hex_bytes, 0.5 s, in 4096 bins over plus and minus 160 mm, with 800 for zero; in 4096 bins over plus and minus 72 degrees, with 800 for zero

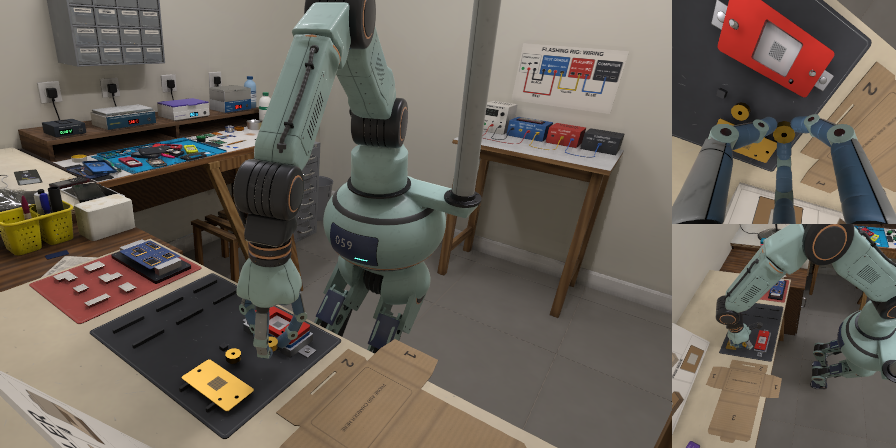R -76 460 566, 0 100 0, 80 0 -60, 20, tips 0 -18 146, 16 9 146, -16 9 146. Base. Camera 514, 2 41 91, 100 -6 0

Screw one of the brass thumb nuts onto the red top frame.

8B97F77B97FE7FC5BBF65800800800800800800800800800800800800
